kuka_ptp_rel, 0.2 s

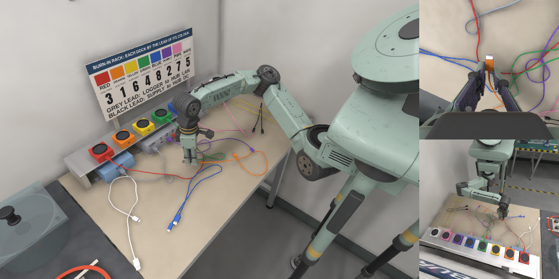R joints 28 111 -78 109 114 -94 45, 605 225 930, 0 0 -100, 63 -78 0, 15. Torso joints 580. Base. Camera 150 638 1582, 49 -56 -67, -76 -66 -1

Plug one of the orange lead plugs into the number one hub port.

PTP_REL {A1 -1.26, A2 -0.18, A3 -1.36, A4 -3.51, A5 -0.52, A6 -0.54, A7 5.15}
GRIP(8.0)
